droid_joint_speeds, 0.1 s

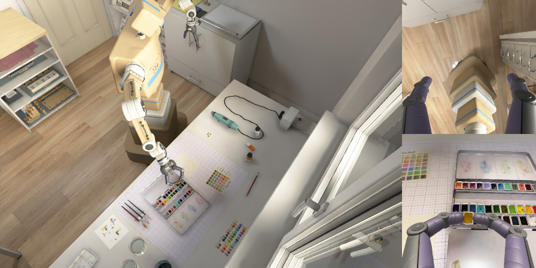R joints -35 121 -37 100 14 -24 -124, 358 -695 37, 56 -41 -72, -59 -81 0, 13, tips 0 -16 130, 0 13 131. L joints 150 58 -125 141 -78 29 -53, 264 344 176, 0 0 -100, 77 -64 0, 126, tips 0 75 146, 0 -74 147. Torso joints 398. Base. Camera 526 -1249 1406, -5 55 -84, 99 14 2

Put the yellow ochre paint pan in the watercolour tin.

[0.01, -0.01, 0.00, 0.00, -0.01, 0.00, -0.01, 0.92, 0.000, 0.000, 0.000, 0.000, 0.000, 0.000, 0.00, 0.00, 0.00, 0.00, 0.00, 0.00, 0.00, 0.00, 0.000, 0.000, 0.000, 0.000, 0.000, 0.000, 0.000, 0.000, 0.000, 0.00]
